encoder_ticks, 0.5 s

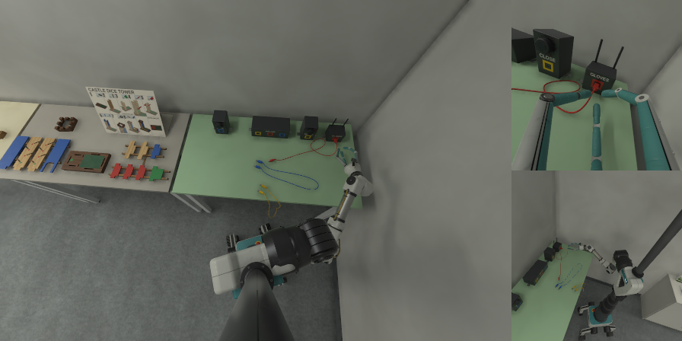R joints -12 16 51 108 58 -50 67, 449 -687 85, 91 -21 -35, -30 -93 -21, 23, tips 0 -18 199, 15 9 199, -16 9 199. Torso joints 397. Base. Camera 43 -26 1099, 38 -11 -92, -28 -96 0
1911,2232,2632,3276,2710,1479,2806,23,0,-18,199,15,9,199,-16,9,199,397,0,0,2048

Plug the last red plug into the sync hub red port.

1884,2248,2623,3295,2698,1476,2760,24,0,-19,199,15,9,199,-16,9,199,397,0,0,2048
